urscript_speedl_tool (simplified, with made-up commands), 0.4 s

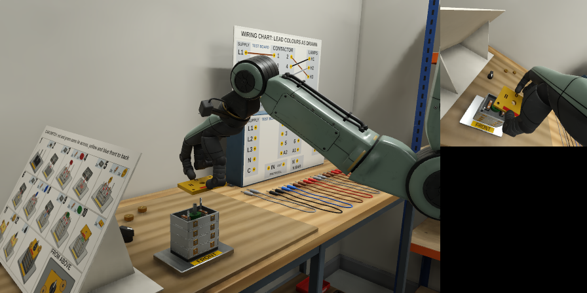R -36 224 742, -4 100 -1, -60 -2 80, 32, tips 21 21 133, 21 91 133, 8 54 76, -13 51 68. Base. Camera 399, 0 19 98, 100 -2 0

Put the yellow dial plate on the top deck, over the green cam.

speedl(in_tool([0.045, -0.010, 0.060, 0.01, 0.01, -0.25]), a=5)
rq_move(218)
set_thumb([0.000, 0.000, 0.000])
set_index([0.000, 0.000, 0.000])
set_middle([0.000, 0.000, 0.000])
set_ring([0.000, 0.000, 0.000])
set_base([0.000, 0.000, 0.000])
